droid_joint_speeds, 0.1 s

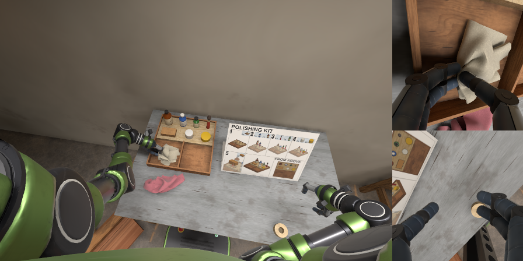R joints 59 -13 123 47 -105 94, 311 -428 219, 13 -3 -99, -77 -63 -8, 53, tips 0 -36 146, 12 35 147, -12 35 147. L joints 28 20 48 52 -102 56, 491 292 41, 0 -37 -93, -1 -93 37, 0, tips 0 10 144, 12 -4 146, -12 -4 147. Torso joints 786. Base. Camera 101 11 977, 52 8 -85, 16 -99 0

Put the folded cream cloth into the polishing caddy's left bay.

[0.00, 0.00, 0.00, 0.00, 0.00, 0.00, 0.58, 0.000, 0.000, 0.000, 0.000, 0.000, 0.000, 0.000, 0.000, 0.000, 0.00, 0.00, 0.03, 0.00, -0.02, 0.02, 0.93, 0.000, 0.131, 0.040, 0.000, -0.121, 0.030, 0.000, -0.121, 0.030, 0.000, 0.000, 0.000, 0.00]
